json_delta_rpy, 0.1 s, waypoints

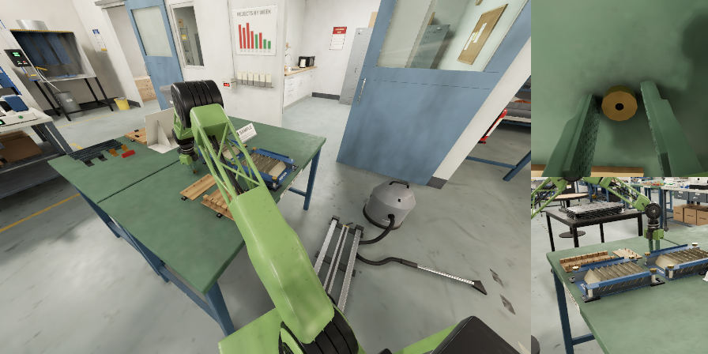R 997 156 2, -1 0 -100, 75 -66 0, 38. Base. Camera 18 156 628, 72 -35 -60, -44 -90 0

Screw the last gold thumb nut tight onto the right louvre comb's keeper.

{"arm": {"position": {"x": -0.1, "y": -0.1, "z": 0.5}, "grip": 0.00}, "base": {"forward": 0.2, "left": -0.2, "turn_left": 0.0}}
